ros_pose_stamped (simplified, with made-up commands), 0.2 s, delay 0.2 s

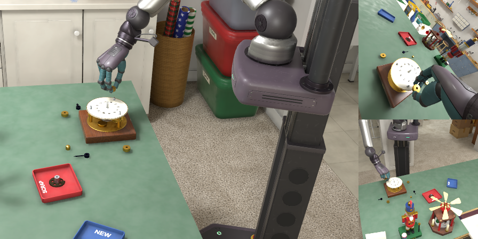R 524 -73 120, 0 0 -100, 58 81 0, 14, tips 14 32 124, 24 61 125, 6 62 125, -10 42 56, -22 41 51. Base. Camera 260 1416 977, 2 -84 -54, -99 -9 11
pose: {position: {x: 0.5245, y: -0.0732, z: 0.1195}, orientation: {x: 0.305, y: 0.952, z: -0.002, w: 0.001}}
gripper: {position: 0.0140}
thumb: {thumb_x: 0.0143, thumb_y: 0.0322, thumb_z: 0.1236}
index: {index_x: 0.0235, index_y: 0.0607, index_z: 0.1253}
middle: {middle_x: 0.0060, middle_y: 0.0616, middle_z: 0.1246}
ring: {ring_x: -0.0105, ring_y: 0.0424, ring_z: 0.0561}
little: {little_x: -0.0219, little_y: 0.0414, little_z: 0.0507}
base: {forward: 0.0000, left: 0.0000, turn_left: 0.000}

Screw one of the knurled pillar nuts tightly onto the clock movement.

pose: {position: {x: 0.5128, y: -0.0614, z: 0.1151}, orientation: {x: 0.020, y: 1.000, z: 0.000, w: -0.002}}
gripper: {position: 0.0000}
thumb: {thumb_x: 0.0159, thumb_y: 0.0463, thumb_z: 0.1194}
index: {index_x: 0.0219, index_y: 0.0519, index_z: 0.1224}
middle: {middle_x: 0.0057, middle_y: 0.0557, middle_z: 0.1221}
ring: {ring_x: -0.0102, ring_y: 0.0423, ring_z: 0.0563}
little: {little_x: -0.0215, little_y: 0.0414, little_z: 0.0506}
